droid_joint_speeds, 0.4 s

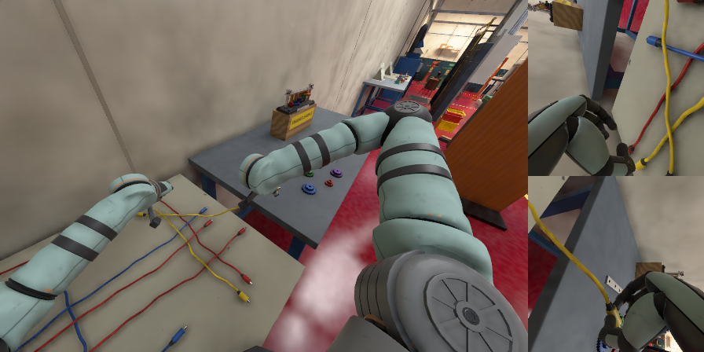R joints 108 83 -106 133 96 -120 123, 436 -361 152, -20 -54 -82, 94 -34 0, 3, tips 15 27 91, 16 48 92, 6 37 54. L joints 74 11 -47 64 44 -68 7, 666 -60 69, 50 28 -82, -48 88 0, 12, tips 14 -22 91, 14 -57 92, 5 -36 63. Torso joints 201. Base. Head -38 31. Camera 159 -57 533, 58 -52 -63, -60 -79 11

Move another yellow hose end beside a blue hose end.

[0.00, 0.00, 0.00, 0.00, 0.00, 0.00, 0.00, 1.00, 0.000, 0.000, 0.000, 0.000, 0.000, 0.000, 0.000, 0.000, 0.000, -0.07, 0.04, 0.08, -0.11, -0.28, -0.18, 0.47, 0.85, 0.000, 0.000, 0.000, 0.000, 0.000, 0.000, 0.000, 0.000, 0.000, 0.000, 0.000, 0.000, 0.000, 0.00, 0.00]
